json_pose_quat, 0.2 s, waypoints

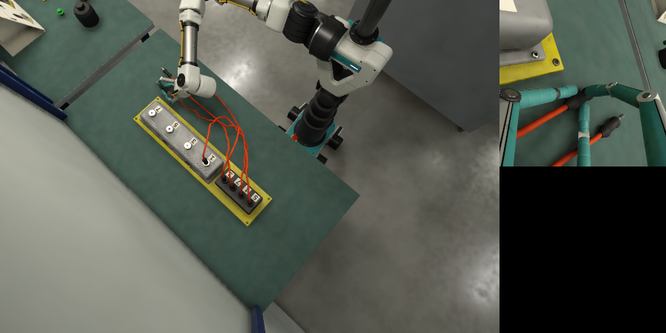R 439 -612 18, 19 -78 -60, -77 -49 40, 15, tips 0 -15 198, 10 5 198, -13 10 199. Camera 717 91 1141, -19 -15 -97, -61 79 0
{"arm": {"position": [0.439, -0.612, 0.018], "rotation": [0.358, 0.822, -0.353, 0.269], "gripper": 0.015, "thumb": [0.000, -0.015, 0.198], "index": [0.010, 0.005, 0.198], "middle": [-0.013, 0.010, 0.199]}}

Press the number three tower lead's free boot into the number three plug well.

{"arm": {"position": [0.439, -0.611, 0.035], "gripper": 0.000, "thumb": [0.000, -0.011, 0.197], "index": [0.007, 0.004, 0.197], "middle": [-0.008, 0.004, 0.197]}}
